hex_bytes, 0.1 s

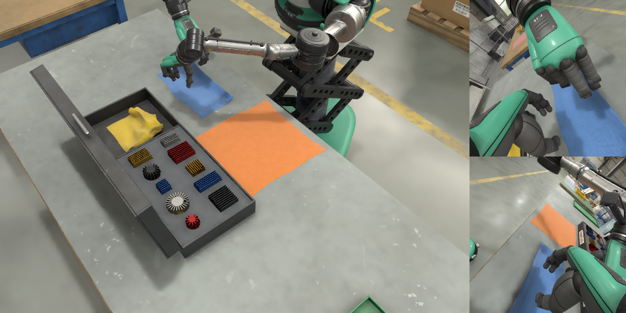R -146 911 1213, 0 100 0, 56 0 -83, 46, tips 15 16 124, 24 77 125, 6 77 125, -10 40 66, -22 39 59. L -192 921 1105, 1 100 -1, 73 -1 -68, 46, tips 15 -17 124, 24 -77 126, 7 -77 125, -10 -40 66, -21 -39 59. Base. Camera 1003, -2 76 65, 100 2 0

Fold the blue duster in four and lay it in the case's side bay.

7FB8548987FE8007B986980080080080080080080080080080080080080080080081379E86980580389C869800800800800800800800800800800800800800800800800800800
